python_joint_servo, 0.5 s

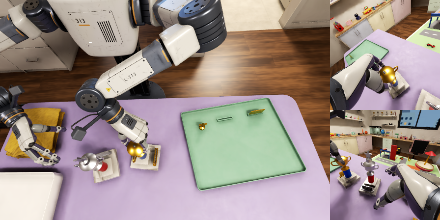R joints 79 61 -82 117 -113 34 -118, 553 -111 161, 5 61 -79, 96 19 21, 96, tips 15 -12 123, 21 106 124, 4 106 125, -13 107 122, -28 104 102. L joints 116 27 -116 105 78 -95 150, 572 161 164, 24 -8 -97, -31 -95 0, 31, tips 14 -15 124, 16 -76 126, 6 -45 63, -10 -43 56, -22 -42 51. Torso joints 590. Base. Camera 702 288 700, -44 -5 -89, 0 100 -6
right.servo_j([1.381, 1.065, -1.423, 2.041, -1.971, 0.589, -2.051])
right.gripper.move(0.096)
right.move_thumb(0.015, -0.012, 0.123)
right.move_index(0.021, 0.106, 0.124)
right.move_middle(0.004, 0.106, 0.125)
right.move_ring(-0.013, 0.107, 0.122)
right.move_little(-0.028, 0.104, 0.102)
left.servo_j([2.028, 0.468, -2.022, 1.831, 1.354, -1.665, 2.617])
left.gripper.move(0.031)
left.move_thumb(0.014, -0.015, 0.124)
left.move_index(0.016, -0.076, 0.126)
left.move_middle(0.006, -0.045, 0.063)
left.move_ring(-0.010, -0.043, 0.056)
left.move_little(-0.022, -0.042, 0.051)
torso.move(0.590)
base.move(0.000, 0.000, 0.000)

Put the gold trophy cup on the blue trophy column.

left.gripper.move(0.046)
left.move_thumb(0.015, -0.005, 0.124)
left.move_index(0.015, -0.088, 0.126)
left.move_middle(0.006, -0.045, 0.069)
left.move_ring(-0.010, -0.041, 0.060)
left.move_little(-0.022, -0.041, 0.054)
